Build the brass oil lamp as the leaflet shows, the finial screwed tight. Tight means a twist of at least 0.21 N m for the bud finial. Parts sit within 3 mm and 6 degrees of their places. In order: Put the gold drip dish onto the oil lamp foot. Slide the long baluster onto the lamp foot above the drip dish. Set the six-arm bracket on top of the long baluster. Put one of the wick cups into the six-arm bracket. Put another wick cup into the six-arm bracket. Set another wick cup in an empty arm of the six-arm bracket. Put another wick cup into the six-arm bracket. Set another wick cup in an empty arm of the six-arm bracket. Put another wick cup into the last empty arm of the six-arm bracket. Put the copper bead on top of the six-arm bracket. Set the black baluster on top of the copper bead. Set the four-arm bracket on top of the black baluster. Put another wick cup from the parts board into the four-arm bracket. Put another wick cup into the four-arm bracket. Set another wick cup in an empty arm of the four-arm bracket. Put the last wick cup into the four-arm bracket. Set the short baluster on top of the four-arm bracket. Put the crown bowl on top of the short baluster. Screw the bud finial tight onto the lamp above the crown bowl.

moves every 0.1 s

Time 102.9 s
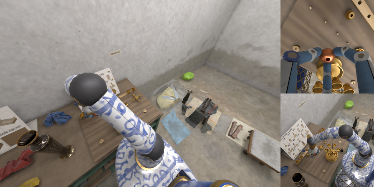C548 R419661338503600504565495576027t500479645i519512645m481511646e470547295

R528453495500517499500
R535458496499518499500
R540461496499518499500
R542464496500518499500
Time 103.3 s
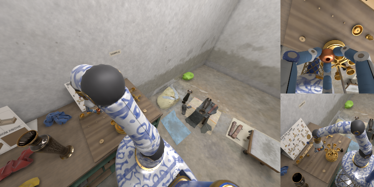C548 R435640336504600503584495554027t500479645i519512645m481511646e487537288

R543465497500517499500
R545466497499516499500
R546468498499516499500
R546469498500515499500
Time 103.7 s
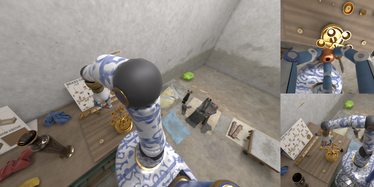C548 R454625335504600502595496532027t500479645i519512645m481511646e507531282

R542473498500512498500
R534480498499509498500
R522488500499506499500
R510494500500502499500
